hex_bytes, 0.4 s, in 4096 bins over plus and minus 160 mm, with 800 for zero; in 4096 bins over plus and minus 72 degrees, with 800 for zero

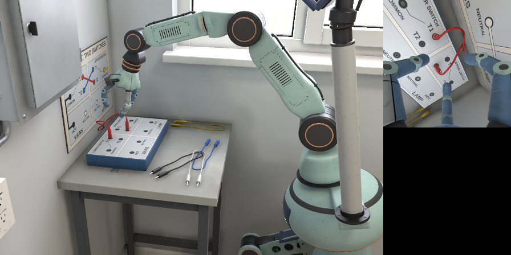R -245 529 1275, -32 95 3, -39 -17 91, 67, tips 0 -41 143, 36 21 144, -36 21 143. Base. Camera 1465, 1 43 90, 100 -1 0

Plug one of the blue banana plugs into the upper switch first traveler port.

5708435DB79584D75886B800800800800800800800800800800800800
